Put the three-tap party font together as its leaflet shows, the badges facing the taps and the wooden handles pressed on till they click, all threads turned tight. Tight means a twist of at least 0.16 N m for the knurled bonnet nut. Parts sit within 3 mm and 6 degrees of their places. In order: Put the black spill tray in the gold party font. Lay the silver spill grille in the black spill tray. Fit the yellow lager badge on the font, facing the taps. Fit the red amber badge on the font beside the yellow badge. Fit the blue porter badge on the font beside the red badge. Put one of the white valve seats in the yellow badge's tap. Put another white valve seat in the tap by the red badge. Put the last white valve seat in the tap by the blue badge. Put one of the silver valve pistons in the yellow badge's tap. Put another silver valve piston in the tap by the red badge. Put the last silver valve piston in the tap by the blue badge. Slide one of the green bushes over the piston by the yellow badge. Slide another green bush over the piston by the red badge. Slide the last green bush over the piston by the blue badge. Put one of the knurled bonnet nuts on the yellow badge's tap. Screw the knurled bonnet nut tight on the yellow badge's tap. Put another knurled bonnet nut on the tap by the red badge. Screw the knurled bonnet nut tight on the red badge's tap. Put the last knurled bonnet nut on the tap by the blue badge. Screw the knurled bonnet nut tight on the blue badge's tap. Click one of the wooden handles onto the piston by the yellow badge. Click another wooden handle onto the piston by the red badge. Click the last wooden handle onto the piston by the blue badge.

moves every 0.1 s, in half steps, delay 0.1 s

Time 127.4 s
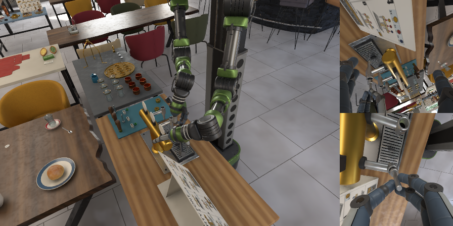C541 R496690444509598515567483572000t500492646i512511647m488504645e504644534 L484681401463584540407465489126t500575646i512426647m488426647e552653462

R499508507
R501510506
R500512504
R501514502
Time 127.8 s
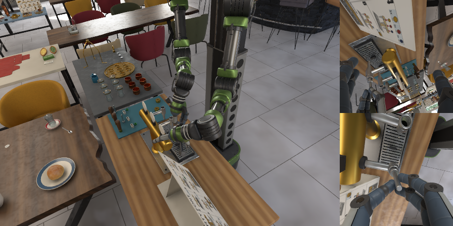C541 R496692445509599511567486573000t500492646i512511647m488504645e504646537 L484681402463584540407465489126t500575646i512426647m488426647e552653462

R501520502
R501526502
R500526504
R500522504
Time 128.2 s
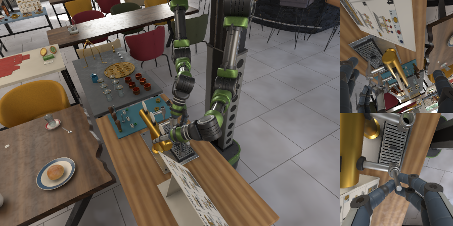C541 R496696444509599511567486573000t500492646i512511647m488504645e504646538 L484681401463584540407465489126t500575646i512426647m488426647e552653461

hold
R499506503
hold
hold
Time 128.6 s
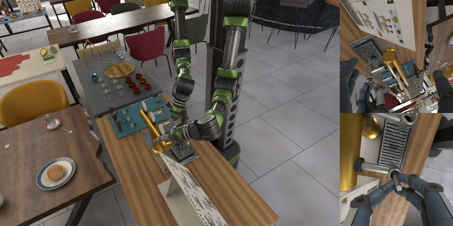C541 R496698444509599511567486573000t500492646i512511647m488504645e504647538 L484681402463584540407465489126t500575646i512426647m488426647e552653462

R502498504
hold
hold
hold
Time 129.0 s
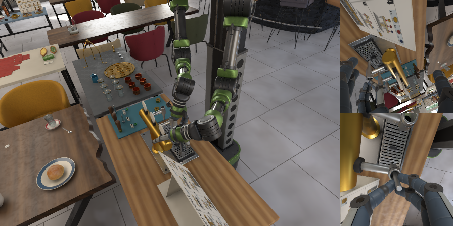C541 R496698445509599511567486573000t500492646i512511647m488504645e504647538 L484681401463584540407465489126t500575646i512426647m488426647e552653461

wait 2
Rt500502499i500496498
Rt500499500i500499500m500499500
Rt500498500i500502500m500502500
Rt500497500i500503500m500504500
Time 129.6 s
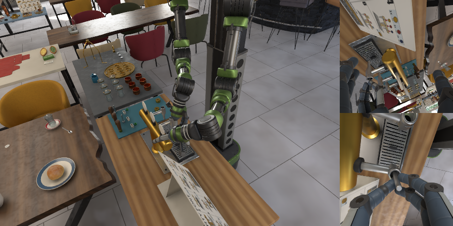C541 R496698445509599511567486573000t500491646i512511647m488503645e504647538 L484681401463584540407465489126t500575646i512426647m488426647e552653461

Rt500497500i500504500m500505500
Rt500492500i500507500m500509501
Rt500493499i500504499m500508501
Rt500496499i500501499m500507501
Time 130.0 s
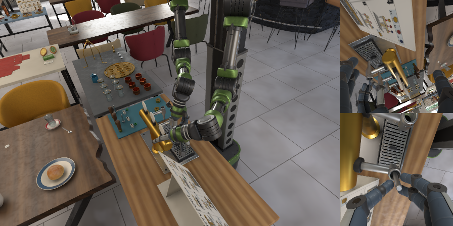C541 R496698445509599511567486573011t500485646i512517647m488510645e504647538 L484681401463584540407465489126t500575646i512426647m488426647e552653461

Rm500504501
hold
R500486504
R500464504
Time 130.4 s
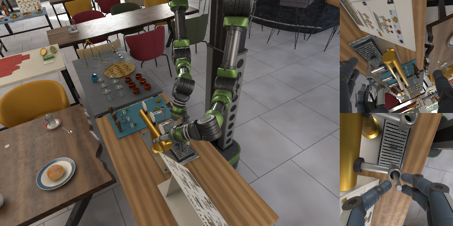C541 R496698445509599511567486573015t500483645i512517646m488515646e504647538 L484681401463584540407465489126t500575646i512426647m488426647e552653461

R498432505500504500500
R495400507500510500500
R481384519500516500500
R460384537500520500500
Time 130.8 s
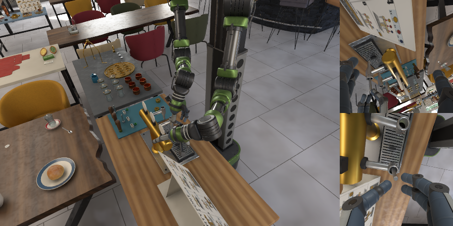C541 R496687445509599510569486571015t500483645i512517646m488515647e504646537 L484681401463584540407465489126t500575646i512426647m488426647e552653461

R437400556500524500500
R418424572502526499500
R404450584502528499500
R398472590502528499500
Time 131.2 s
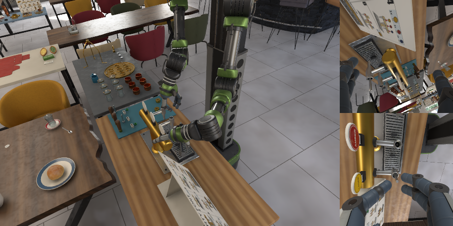C541 R487672452510599508577487562015t500483645i512517646m488515647e500647539 L484681401463584540407465489126t500575646i512426647m488426647e552653461

R395490593502528499500
R394502591502526499500
R394510591501526502500
R394518591501526502500
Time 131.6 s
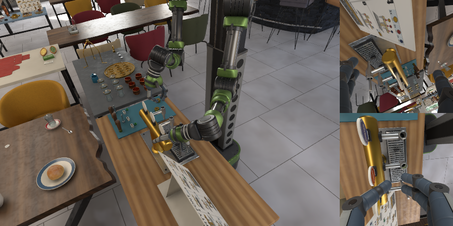C541 R467669469513599507587486547015t500483645i512517646m488515647e494651546 L484681402463584540407465489126t500575646i512426647m488426647e552653461

R396524590501528502500
R396528590500528500500
R398532590500526500500
R398538590500526500500
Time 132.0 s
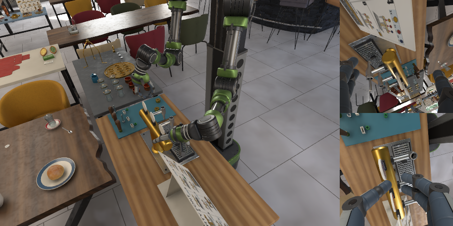C541 R449673483513599504593486533015t500483645i512517646m488515647e489655556 L484681402463584540407465489126t500575646i512426647m488426647e552653461

R400540589500526500500
R399542587501528502500
R401546588501528502500
R401548586501528502500
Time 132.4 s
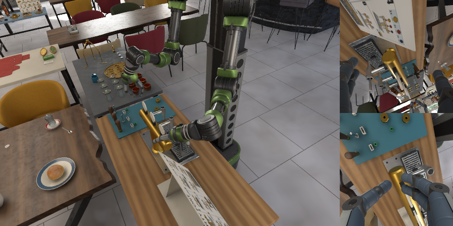C541 R432680498514599502597485518015t500483645i512517646m488515647e486658564 L484681402463584540407465489126t500575646i512426647m488426647e552653461

R403552587500526500500
R402554585500526500500
R404556584500526500500
R405558581501528502500
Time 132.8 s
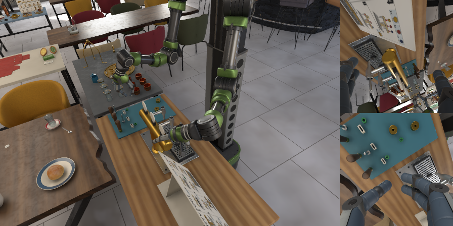C541 R415689511515599500599485502015t500483645i512517646m488515647e482659570 L484681402463584540407465489126t500575646i512426647m488426647e552653461

R406562583501528502500
R408564582501528502500
R409568581500526500500
R410570579498526501500
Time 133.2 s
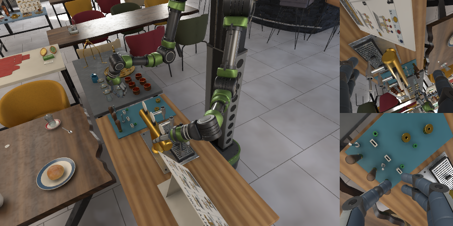C541 R399700525515599498598485486015t500483645i512517646m488515647e478658573 L484681402463584540407465489126t500575646i512426647m488426647e552653461

R411574576499526503500
R415578574499528503500
R420586571501526502500
R424592567501524502500
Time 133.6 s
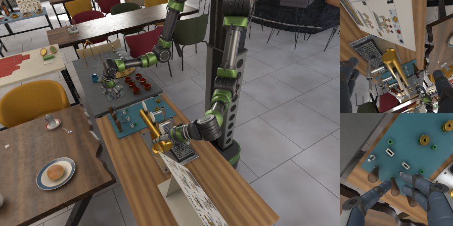C541 R384713537515599495594484471015t500483645i512517646m488515647e471656575 L484681402463584540407465489126t500575646i512426647m488426647e552653461

R438592555501516502500
R457582538
R477560521499504503500
R491532509
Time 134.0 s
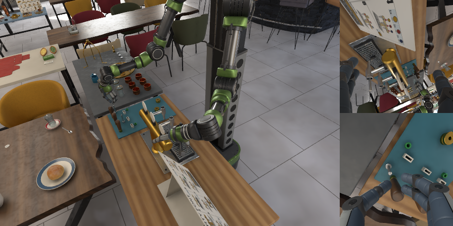C541 R374728546515599494591484463015t500483645i512517646m488515647e461652575 L484681402463584540407465489126t500575646i512426647m488426647e552653461

hold
hold
hold
hold
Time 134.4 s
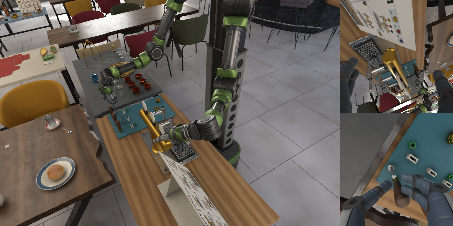C541 R373731546514599494591485462015t500483645i512517646m488515647e460651575 L484681402463584540407465489126t500575646i512426647m488426647e552653461

R501500502
hold
R501506502
R498516501502500499500
R497534499
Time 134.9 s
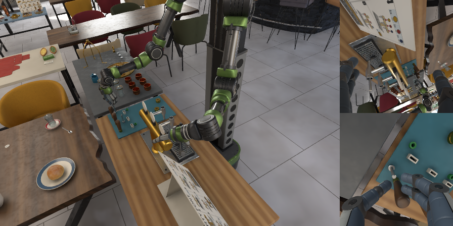C541 R373731546514599494591485462015t500483645i512517646m488515647e460651575 L484681402463584540407465489126t500575646i512426647m488426647e552653461

R497552499
R500558500
R503548501
R503530501
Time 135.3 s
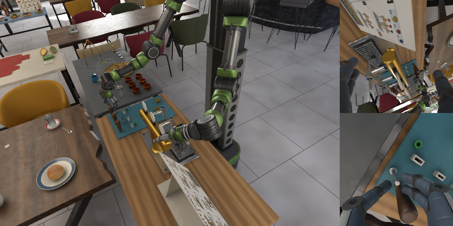C541 R373740546515599495591485462015t500483645i512517646m488515647e455648573 L484681402463584540407465489126t500575646i512426647m488426647e552653461

hold
hold
hold
hold
hold
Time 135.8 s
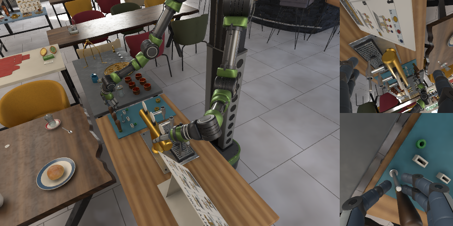C541 R373743546514599495591485462015t500483645i512517646m488515647e453647572 L484681402463584540407465489126t500575646i512426647m488426647e552653461

hold
hold
hold
R501498502
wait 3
Rt500505500i500495500m500495500
hold
R503498501t500505500i500495500m500495500
Rt500505500i500495500m500495500
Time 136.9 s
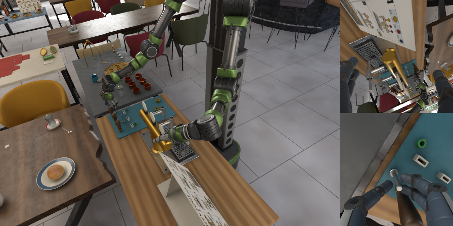C541 R373743546514599495591485462009t500486645i512514647m488512647e453647572 L484681402463584540407465489126t500575646i512426647m488426647e552653461

Rt500505500i500495500m500495500
Rt500505500i500495500m500495500
Rt500502499i500498499m500499499
Rt500504498i500496498m500498499
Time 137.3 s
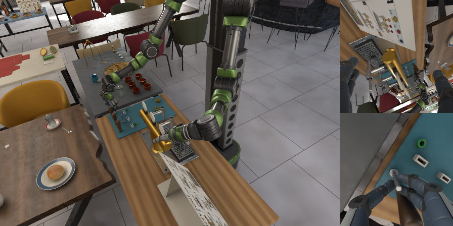C541 R373743546514599495591485462001t500491646i512511647m488507647e453647572 L484681402463584540407465489126t500575646i512426647m488426647e552653461

R501494502t500504497i500495497
R501486502t500505498i500494498m500497499
R501478502
R501470502
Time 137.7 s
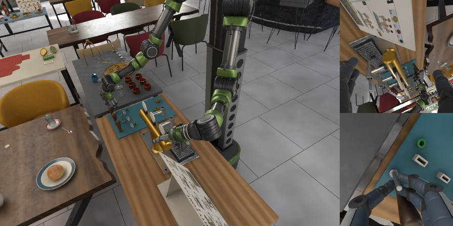C541 R373742546514599495591485462000t500492645i512510647m488505646e453647572 L484681402463584540407465489126t500575646i512426647m488426647e552653461

R504472503
R503480501
hold
hold
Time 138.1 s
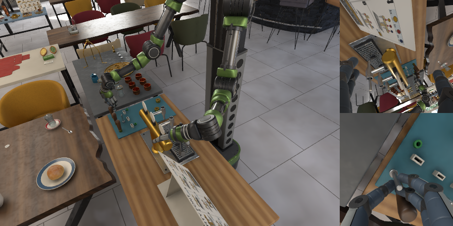C541 R373738546514599495591485462000t500492645i512511647m488504645e456649573 L484681402463584540407465489126t500575646i512426647m488426647e552653461

hold
hold
R519470492500492500500
R538442482500484500500
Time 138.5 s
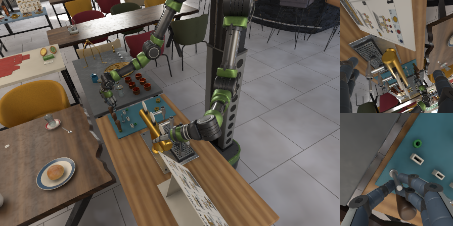C541 R373738546514599495591485462000t500492645i512511647m488504645e456649573 L484681402463584540407465489126t500575646i512426647m488426647e552653461

R565424468500478500500
R583418456500474500500
R597422449501472497500
R604424444501472497500
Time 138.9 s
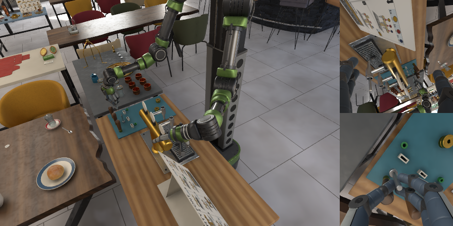C541 R381727541514599496595485472000t500492645i512511647m488504645e467655575 L484681402463584540407465489126t500575646i512426647m488426647e552653461

R604430441501472497500
R608434439501472497500i500493497
R608438439501472497500
R610440438501472497500
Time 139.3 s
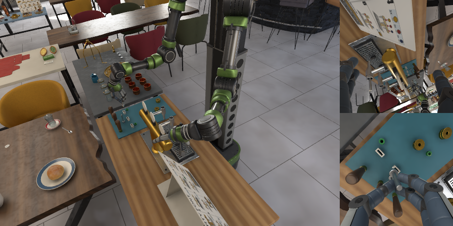C541 R398715531515599500598485488000t500492645i512510647m488504645e480660577 L484681402463584540407465489126t500575646i512426647m488426647e552653461

R612442437501472497500
R612442437501472497500
R611446435501472497500
R611446435502470499500
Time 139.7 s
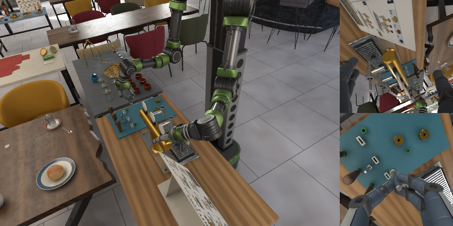C541 R417705520515599503599485504000t500492645i512510647m488504645e488662578 L484681402463584540407465489126t500575646i512426647m488426647e552653461

R611450433502470499500
R613450432501472497500
R612452430501472497500
R612454430501472497500
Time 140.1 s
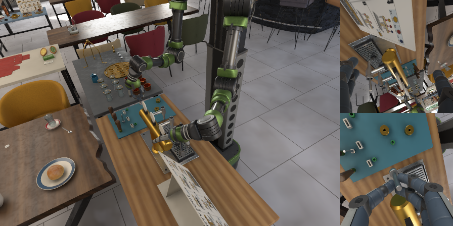C541 R435697509514599507597485521000t500492645i512510647m488504645e493662577 L484681402463584540407465489126t500575646i512426647m488426647e552653461

R611456428499472498500
R611458428499472498500
R610462426501472497500
R611466424501472497500
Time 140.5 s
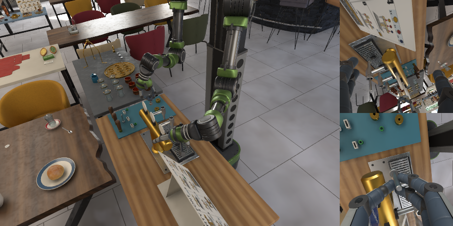C541 R452690498513599509593484534000t500492645i512510647m488504645e495662573 L484681401463584540407465489126t500575646i512426647m488426647e552653461

R609470420501472497500
R609478418501472497500
R601494413499472498500
R589512411499476498500
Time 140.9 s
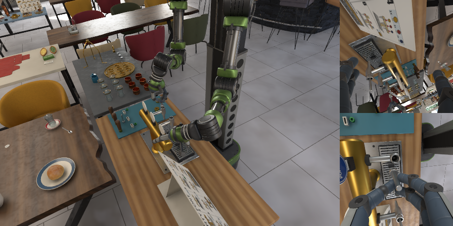C541 R472684483512598513585483551000t500492645i512510647m488504645e498659564 L484681401463584540407465489126t500575646i512426647m488426647e552653461

R556532426499484498500
R522542448
R501534472
hold
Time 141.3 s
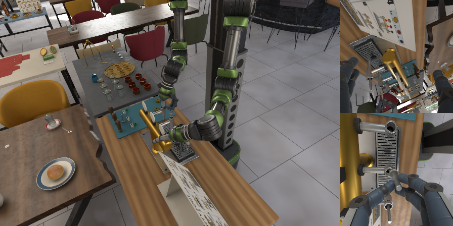C541 R484688470511598514578482560000t500492645i512510647m488504645e500656555 L484681401463584540407465489126t500575646i512426647m488426647e552653461

hold
Rt500502500i500494498m500501501
hold
Rt500502499m500501500
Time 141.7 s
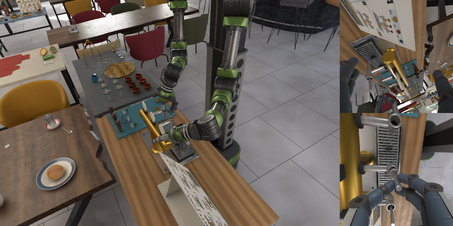C541 R483691468512598514578482560000t500491645i512510647m488504645e500656554 L484681402463584540407465489126t500575646i512426647m488426647e552653461

R500500504498500501500i500495498
R501502506495500503500
R501506506492500502500
R501510506
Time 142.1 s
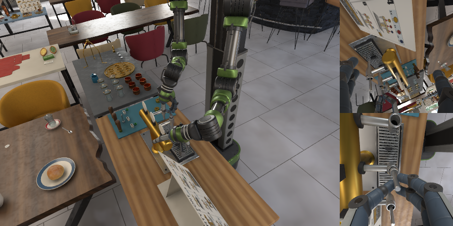C541 R483691468511599513578483560000t500491646i512510647m488505645e500656555 L484681401463584540407465489126t500575646i512426647m488426647e552653461

R500512504
R499512503
R499516503
R501522502
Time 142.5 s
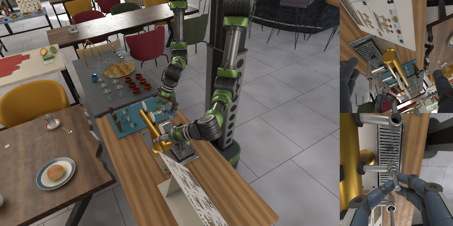C541 R483693469511599510578485560000t500491646i512510647m488505645e500657557 L484681402463584540407465489126t500575646i512426647m488426647e552653461

R502526504
R502524504
R500518504
hold
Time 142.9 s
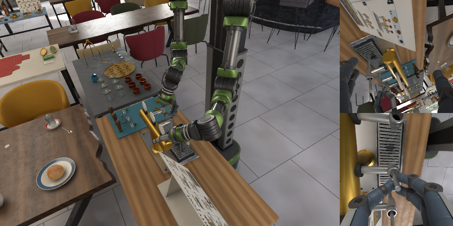C541 R483697468511599510578485560000t500491646i512510647m488505645e500657558 L484681401463584540407465489126t500575646i512426647m488426647e552653461

hold
hold
Rt500504499
Rm500499500
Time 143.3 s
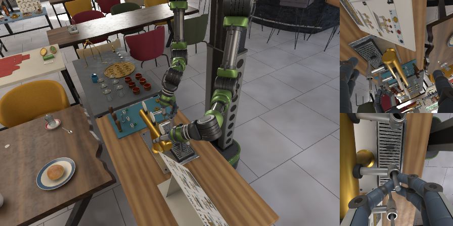C541 R483699469511599510578485560000t500491646i512510647m488505645e500658558 L484681401463584540407465489126t500575646i512426647m488426647e552653461

hold
Rt500501499i500498499
Rt500499500i500501500m500501500
Rt500497500i500502500m500503500
